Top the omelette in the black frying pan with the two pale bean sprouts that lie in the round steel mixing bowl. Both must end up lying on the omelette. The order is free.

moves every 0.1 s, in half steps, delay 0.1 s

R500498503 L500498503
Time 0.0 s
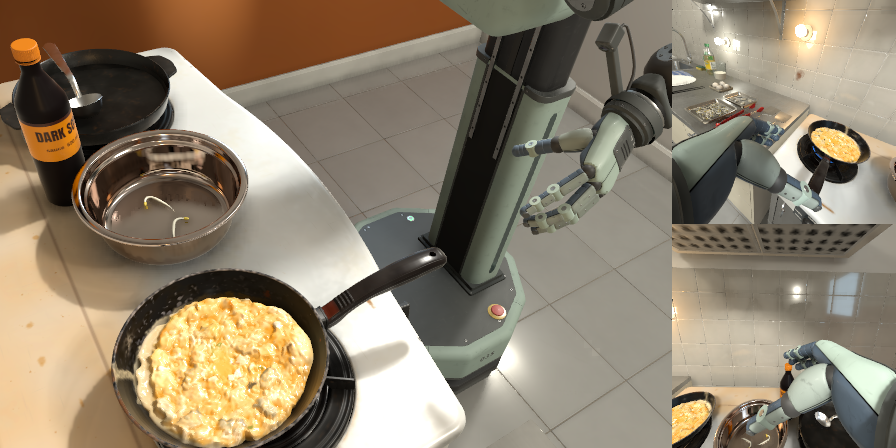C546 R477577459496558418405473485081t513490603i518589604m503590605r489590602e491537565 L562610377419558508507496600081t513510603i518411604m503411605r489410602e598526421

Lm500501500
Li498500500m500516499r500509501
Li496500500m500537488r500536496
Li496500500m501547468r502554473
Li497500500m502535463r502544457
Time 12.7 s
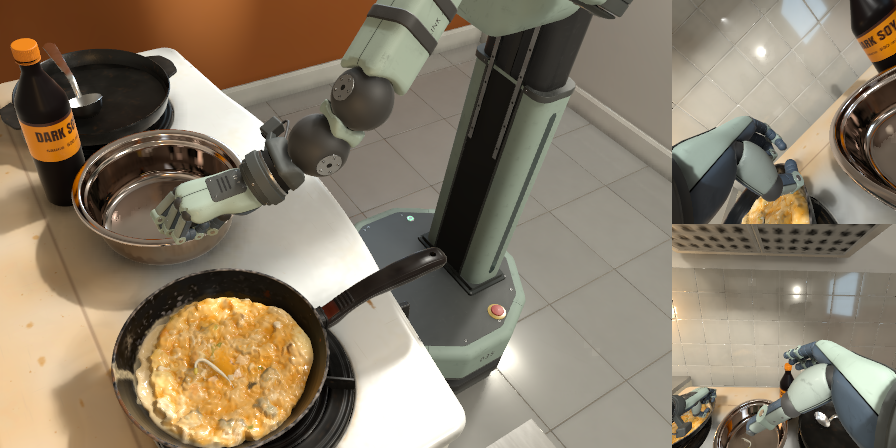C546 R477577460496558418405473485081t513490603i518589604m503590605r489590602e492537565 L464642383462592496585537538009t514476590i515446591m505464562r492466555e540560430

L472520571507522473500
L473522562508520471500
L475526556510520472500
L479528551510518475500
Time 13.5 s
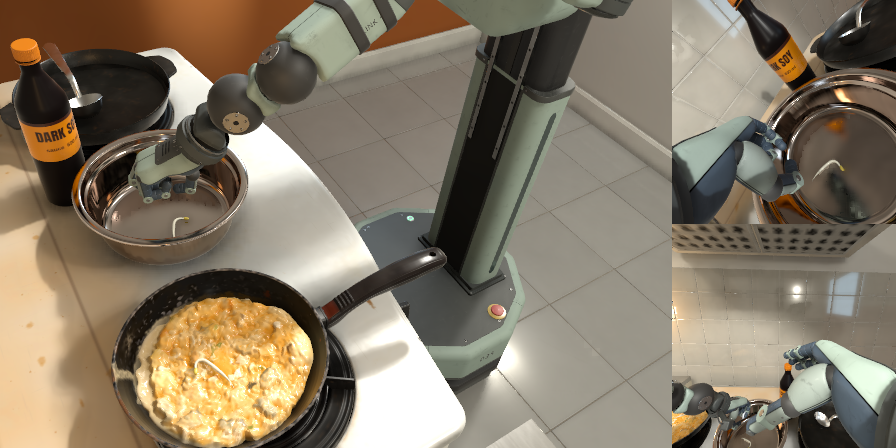C546 R477577460496558418405473485081t513490603i518589604m503590605r489590602e492537565 L454653407498599512599500513009t514476590i515446591m505464562r492466555e535573432

L503498502
hold
hold
hold
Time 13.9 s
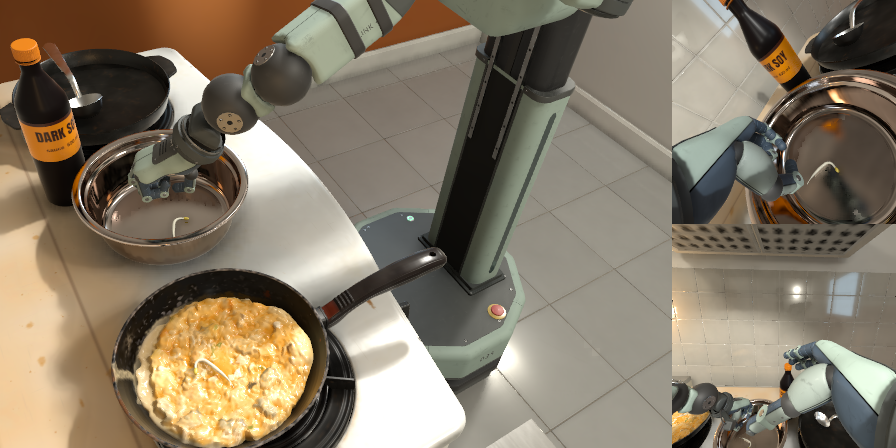C546 R477577460496558418405473485081t513490603i518589604m503590605r489590602e492537565 L454653408499599512599500513009t514476590i515446591m505464562r492466555e535573432

hold
L504496501
hold
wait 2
L505522503
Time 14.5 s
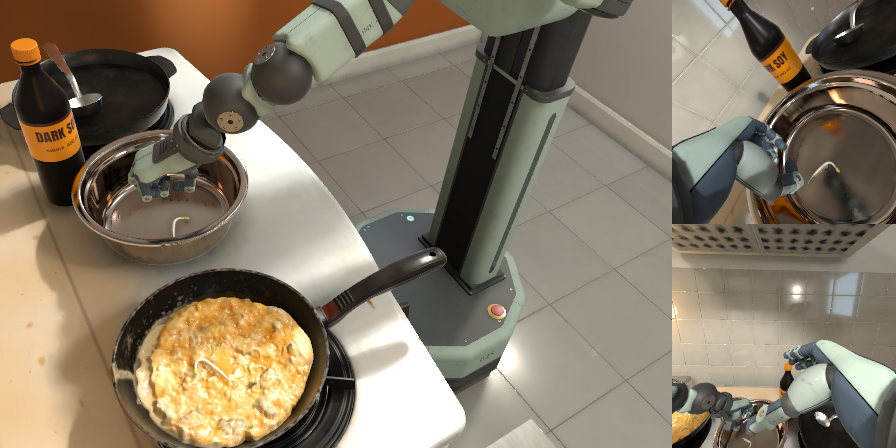C546 R477577460496558418405473485081t513490603i518589604m503590605r489590602e492537565 L454653408498599512599500513009t514476590i515446591m505464562r492466555e535573432

L504548508
L503562510
L504564508
L504558508
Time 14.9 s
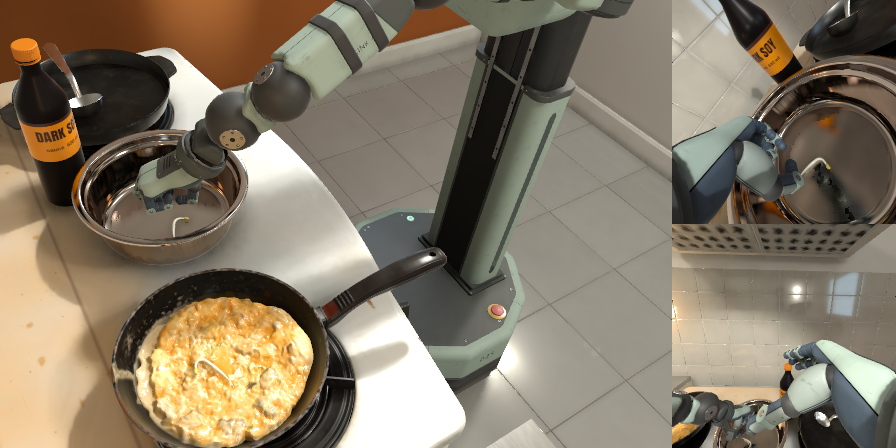C546 R477577460496558418405473485081t513490603i518589604m503590605r489590602e492537565 L455664409499599512599500513009t514476590i515446591m505464562r492466555e534582432

L504550508
L504536505
L503524502
L503512502
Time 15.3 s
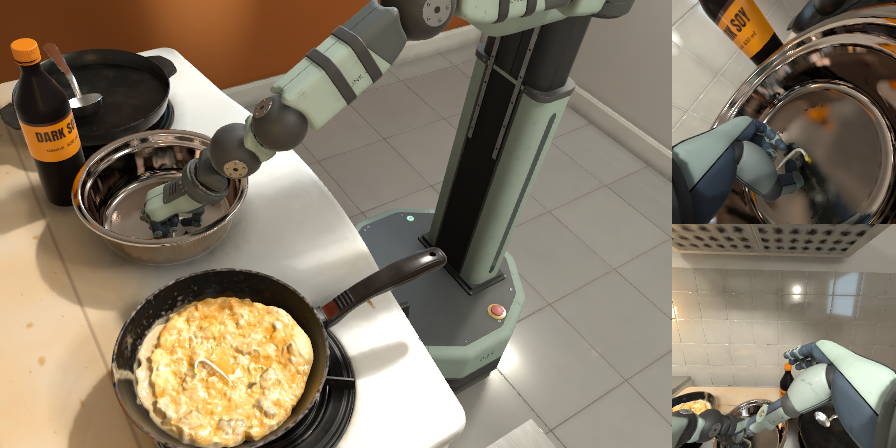C546 R477577460496558418405473485081t513490603i518589604m503590605r489590602e492537565 L455674410499599512599500513009t514476590i515446591m505464562r492466555e534589431

Lt500500501
Li500499501
hold
Lt500499501i500501501
Lt500496501i500504501
L503502502
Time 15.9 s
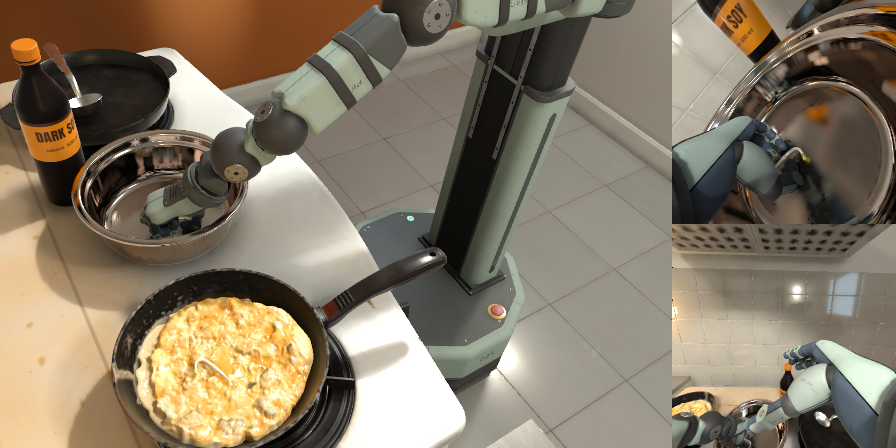C546 R477577460496558418405473485081t513490603i518589604m503590605r489590602e492537565 L455674410498599512599501513008t514475590i515447591m505464562r492466555e534589431

Li500505500
Lt500498500i500505500
Li501505500
Lt500498500i501504500
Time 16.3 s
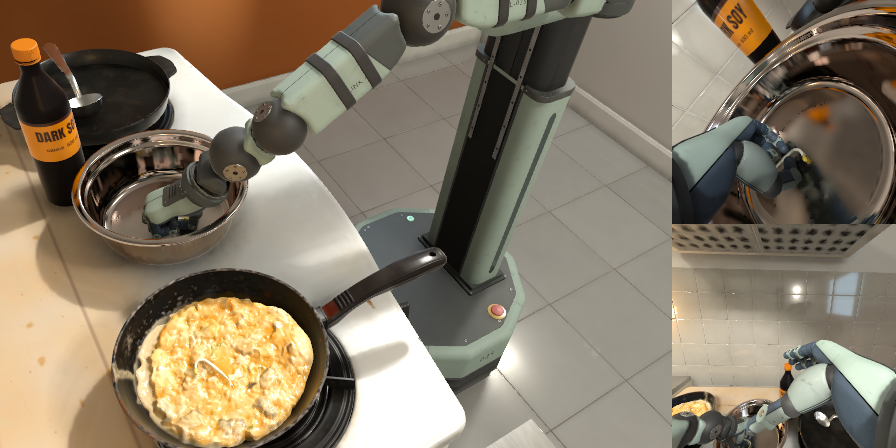C546 R477577460496558418405473485081t513490603i518589604m503590605r489590602e492537565 L454674410498599512599500513000t515471590i515453591m505464562r492466555e534589431

Lt500497500i501504500
Li500503500
Lt501500500i500501500
Lt500498499i500502499m500500498r500500498
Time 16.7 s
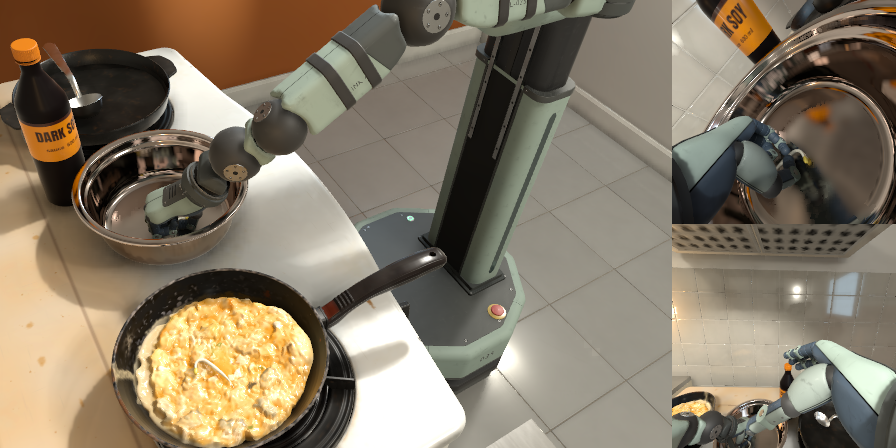C546 R477577460496558418405473485081t513490603i518589604m503590605r489590602e492537565 L454674410498599512599500513000t514470590i516456592m505464562r492466555e534589431

L504498501m500500497
L504494501t500497499i500503499r500500497
L504486501m500500497
L504480501i500502499r500500498
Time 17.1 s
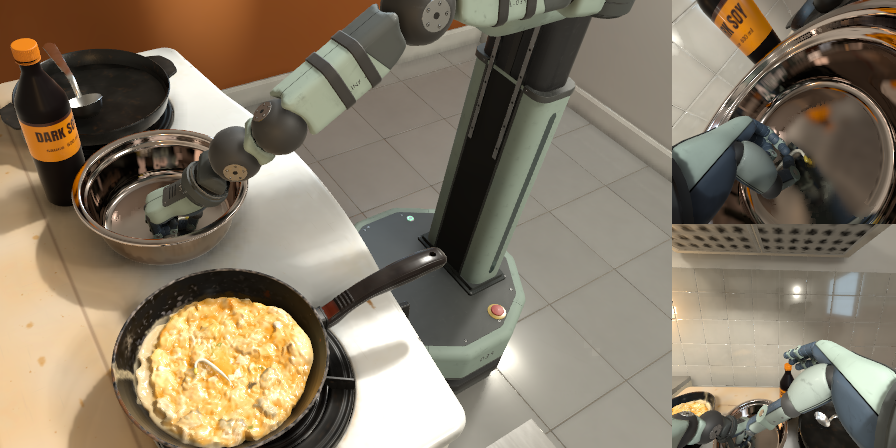C546 R477577460496558418405473485081t513490603i518589604m503590605r489590602e492537565 L454674410499599512599500513000t514470590i516456591m505463559r492466553e534588432

L503472502m500500498r500499498
L503466502
L503460502
L504460501
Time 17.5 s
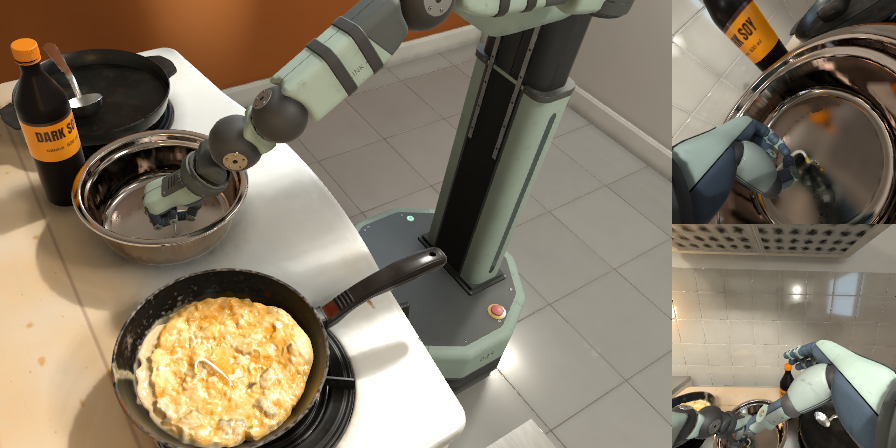C546 R477577460496558418405473485081t513490603i518589604m503590605r489590602e492537565 L455667410498599512599500513000t514470590i516456592m506463557r492465551e534582433

L504474501
hold
hold
hold
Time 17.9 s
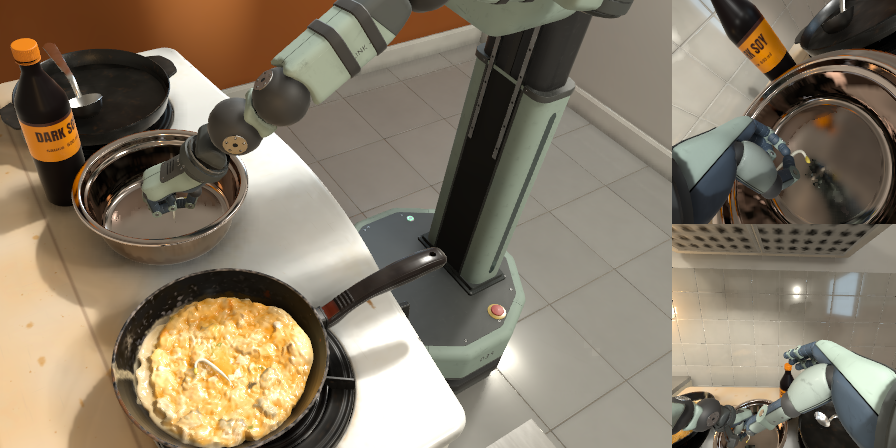C546 R477577460496558418405473485081t513490603i518589604m503590605r489590602e492537565 L455663410498599512599500513000t514470590i516456592m506463557r492465551e534579433

L504476498498496506500
L509456494492494514500
L514446490488492521500
L518446485486492524500
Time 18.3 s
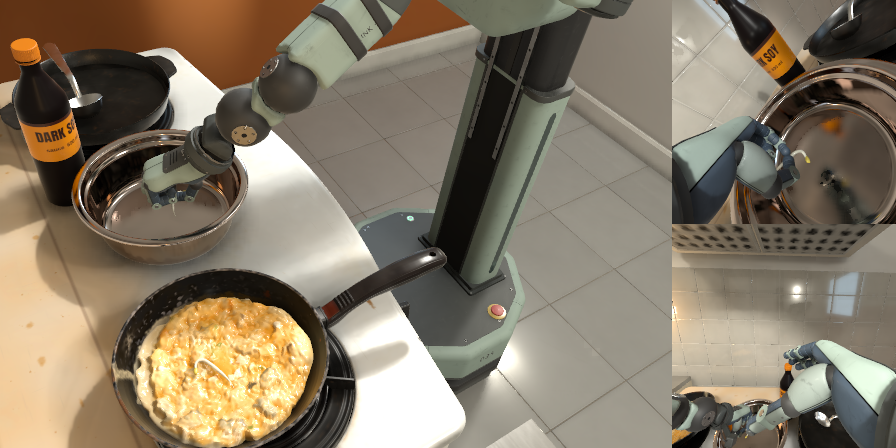C546 R477577460496558418405473485081t513490603i518589604m503590605r489590602e492537565 L456656409488599507598510517000t514469590i516456592m506463557r492465551e534569437

L519448477484492526500
L521454471485490528500e515458503
L528458461486490530500
L533464450488488528500
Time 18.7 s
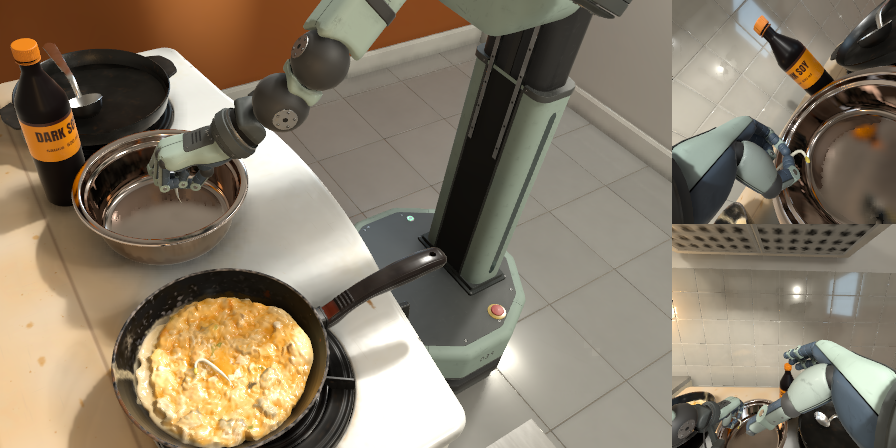C546 R477577460496558418405473485081t513490603i518589604m503590605r489590602e492537565 L459645402468594494592533521000t514469590i516456592m506463557r492465551e537559438

L540472436489488526500
L544480423494488523500
L547490413501488513500
L547498413505488503500
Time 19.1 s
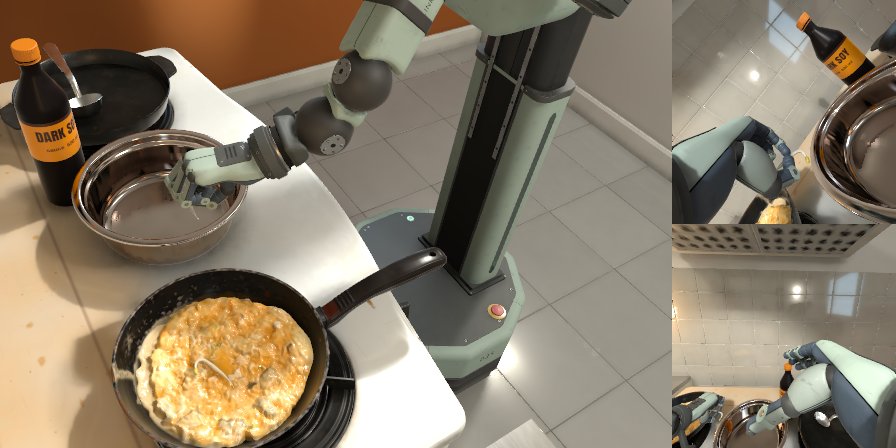C546 R477577460496558418405473485081t513490603i518589604m503590605r489590602e492537565 L468640385454588486583548528000t514469590i516456592m506463557r492465551e542558429

L547500413508490496500
L547500413511490491500
L543504415516490484500
L538508422518490478500
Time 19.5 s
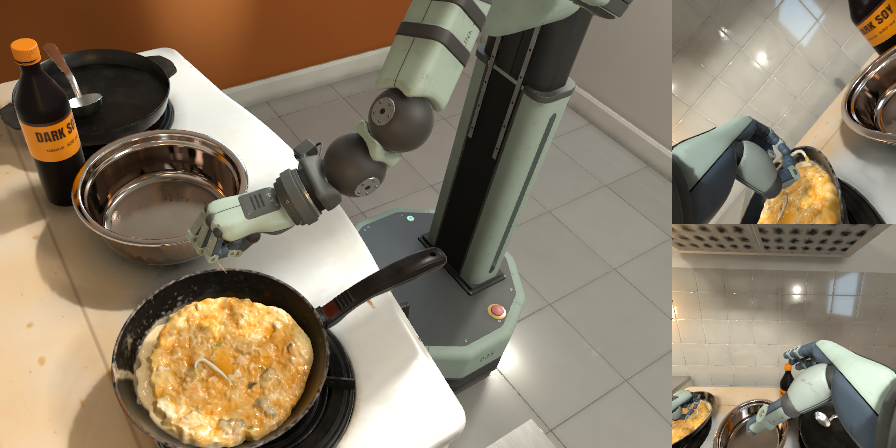C546 R477577460496558418405473485081t513490603i518589604m503590605r489590602e492537565 L478641366462592491584539538000t514469590i516456592m506463557r492465551e548561418

L530514436519490477500
L522520452520490475500
L514526466518490474500
L511534478517490473500
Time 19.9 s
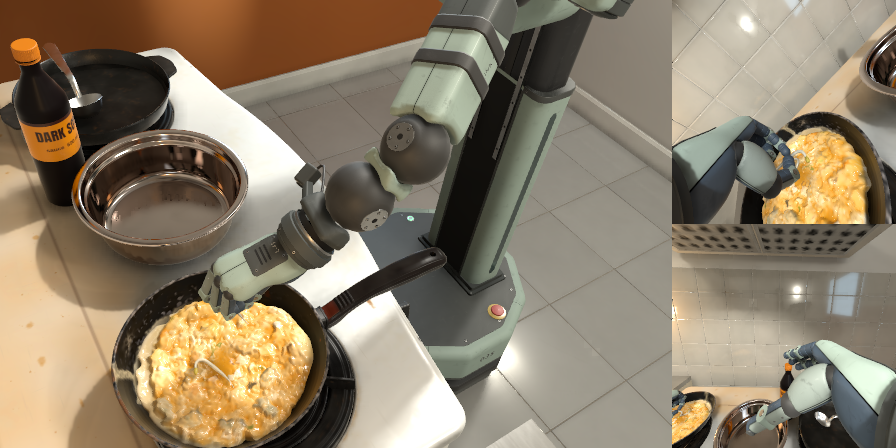C546 R477577459496558418405473485081t513490603i518589604m503590605r489590602e492537565 L484646354480598503586516549000t514469590i516456592m506463557r492465551e551568411

L508546486513492478500
L505552489510494482500
L503546495506496492500
L504536501
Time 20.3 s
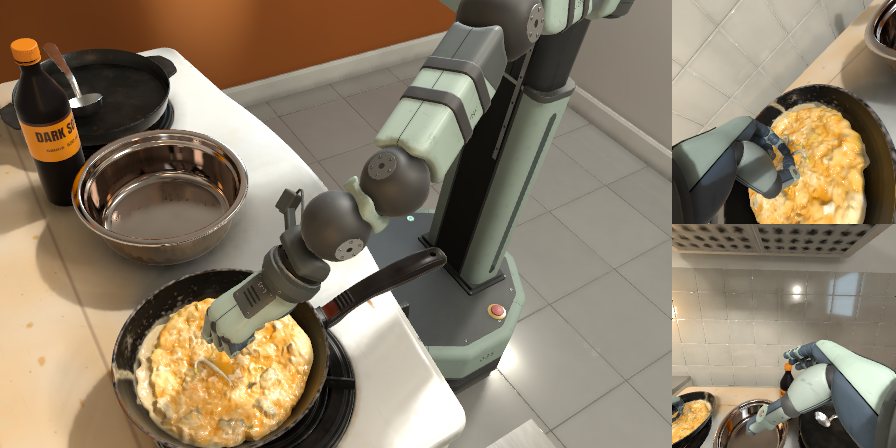C546 R477577459496558418405473485081t513490603i518589604m503590605r489590602e492537565 L485657351493599510584500554000t514469590i516456592m506463557r492465551e552582407

L502518504500500500500
L502502504
hold
hold
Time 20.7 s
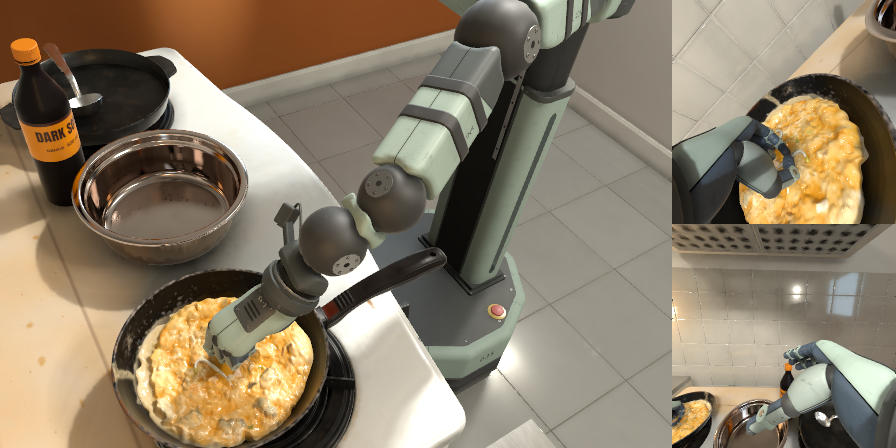C546 R477577460496558418405473485081t513490603i518589604m503590605r489590602e492537565 L485660351494599511584500554000t514469590i516456592m506463557r492465551e553584407

hold
hold
L503498507
hold
hold
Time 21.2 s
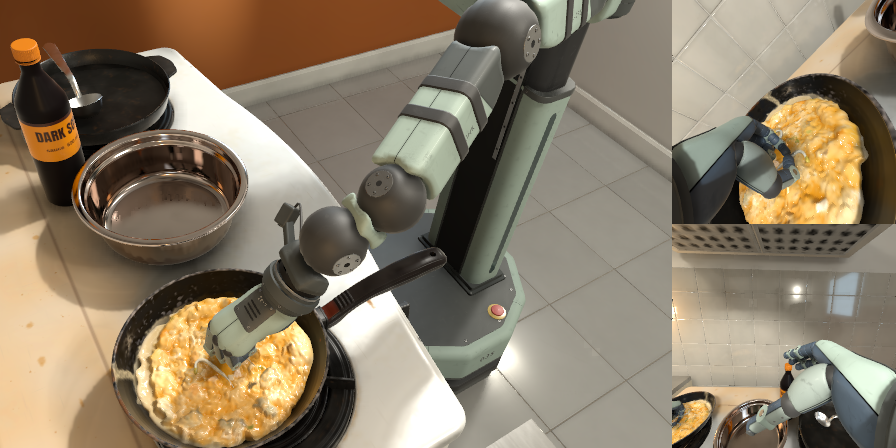C546 R477577459496558418405473485081t513490603i518589604m503590605r489590602e492537565 L485660352493599511584500554000t514469590i516456592m506463557r492465551e552584407

hold
L502496504t500499499
Lt500499500i500501500
L502494504t500501500i500499500
L502492504499500502500
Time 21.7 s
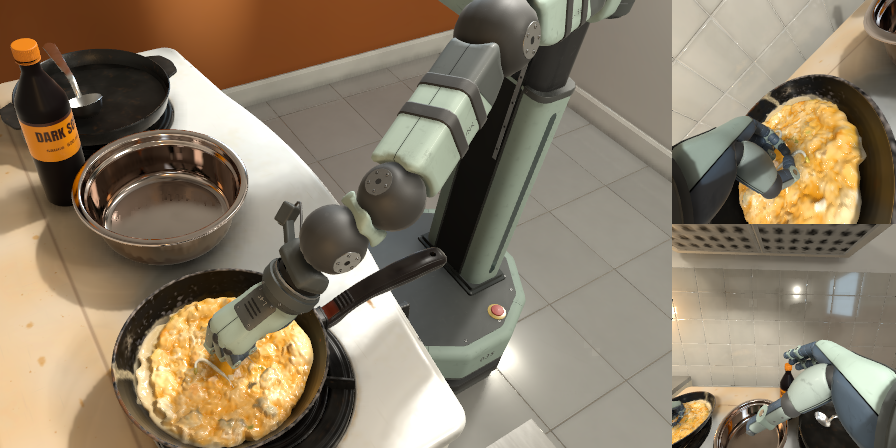C546 R477577460496558418405473485081t513490603i518589604m503590605r489590602e492537565 L485660352493599511584500554000t514470590i516457592m506463557r492465551e552583407

L502482504494500505500t500502500i500498500
L501470506488498511500t500504500i499493500m500500502r500501502
L503458507482498515500t500508501i499490500m500500504r500501503
L507450507477498516500t499510500i498489500m500500504r500501504
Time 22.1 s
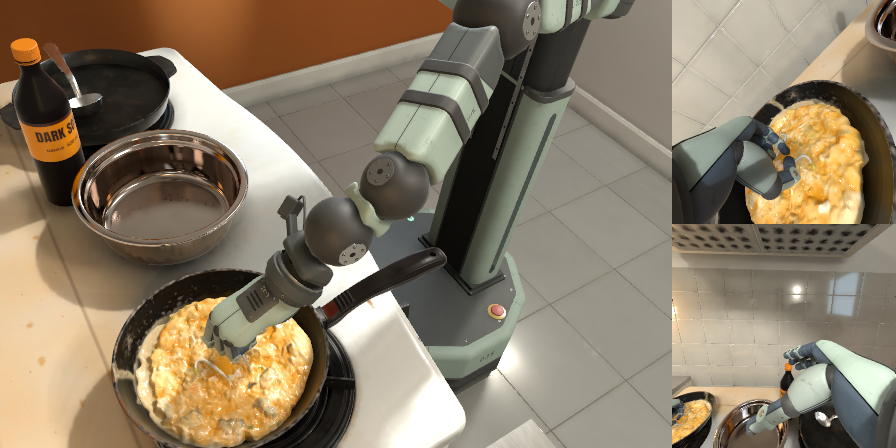C546 R477577459496558418405473485081t513490603i518589604m503590605r489590602e492537565 L485655352488599504584508554002t514472590i515452591m506463558r492466552e550573411

L509446509475498519500t499511501i498489500
L510446510473498520500t499511500i499489500m500500502r500500502
L512448514475498522500t499511501i499489500e491456533
L514450515475498522500t499511505i499489502
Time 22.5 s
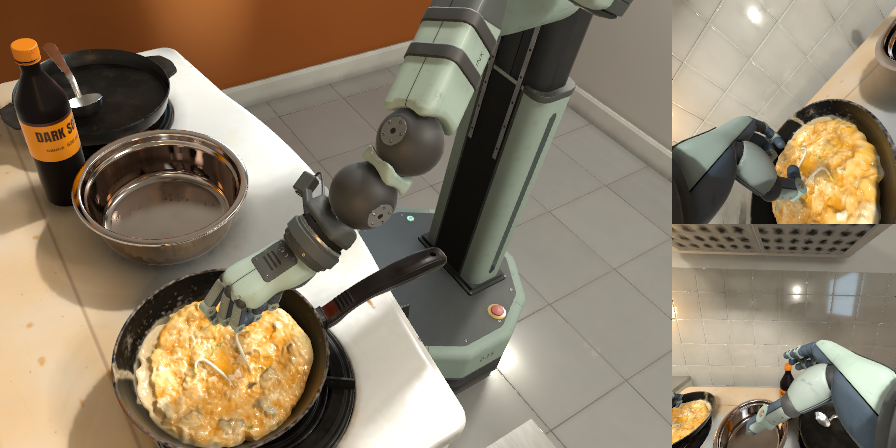C546 R477577460496558418405473485081t513490603i518589604m503590605r489590602e492537565 L486643353473595485580531551023t513486591i514438592m506464562r492466555e548560418

L516452519473498520500t499511509i499489506
L522454521475498519500t500508508i500491507
L524458524476498520500t500504503i500495505
L526460526475498522500
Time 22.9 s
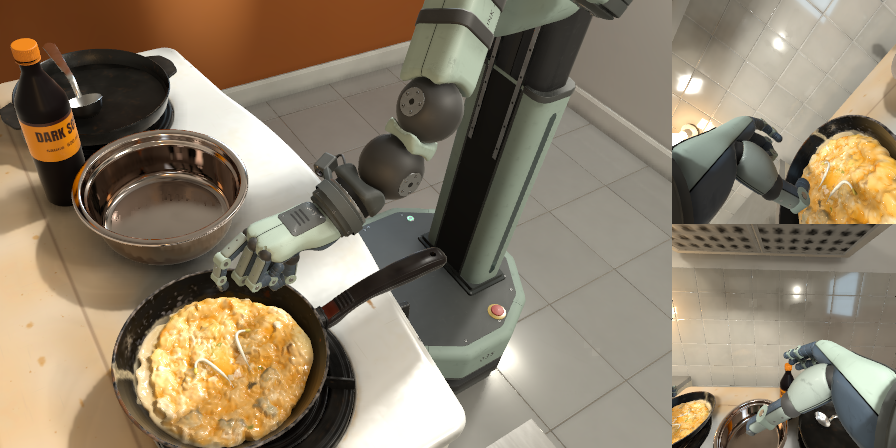C546 R477577460496558418405473485081t513490603i518589604m503590605r489590602e492537565 L489632356459585466573552544042t513498600i513424598m506464562r492466555e548552424

L528462527476498520500
L526466526477498518500
L522474521482500515500
L516480516488500511500
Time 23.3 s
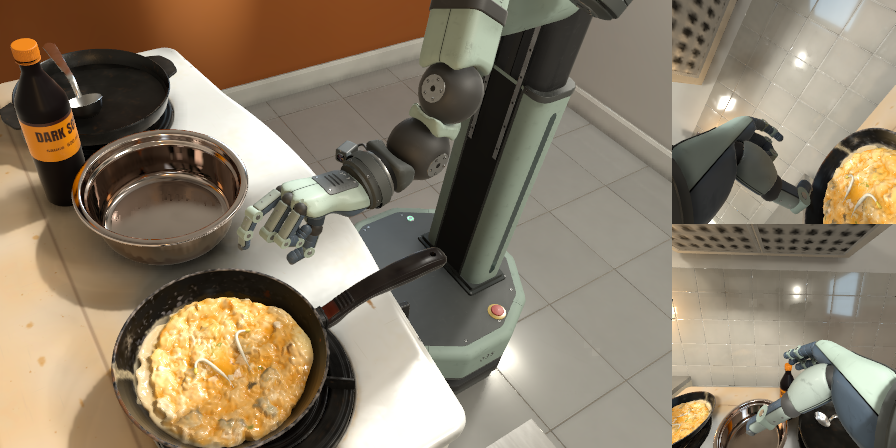C546 R477577460496558418405473485081t513490603i518589604m503590605r489590602e492537565 L495624361449571452563569535042t513498599i513424599m506464562r492466555e548549428

L510488510
hold
hold
hold
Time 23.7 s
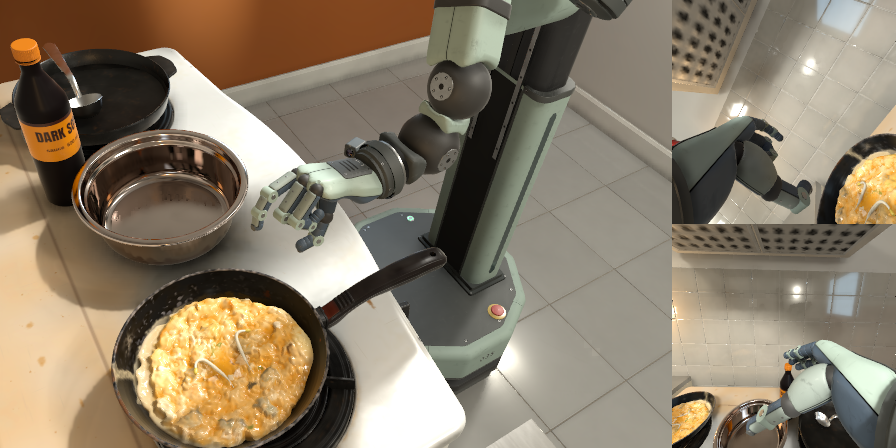C546 R477577460496558418405473485081t513490603i518589604m503590605r489590602e492537565 L496622363446567449561573532042t513498599i513424599m506464562r492466555e547549429

hold
hold
L503500500
hold
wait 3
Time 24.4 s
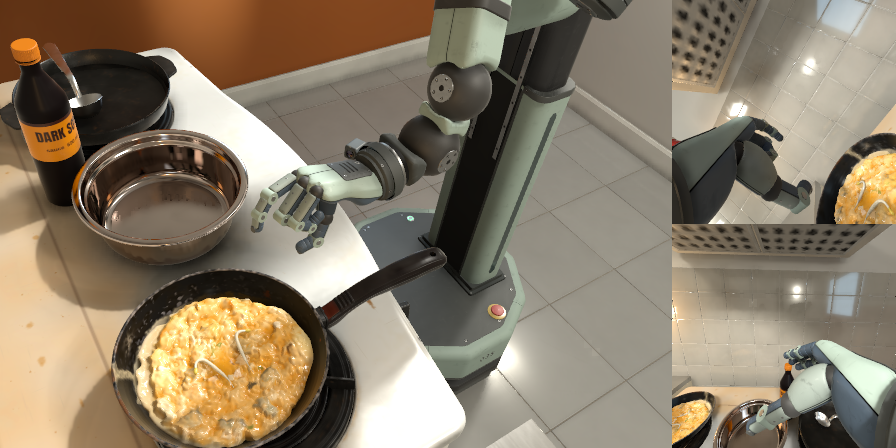C546 R477577460496558418405473485081t513490603i518589604m503590605r489590602e492537565 L496623362446567449561573532042t513498599i513424599m506464562r492466555e547549429

L502498501
hold
hold
hold
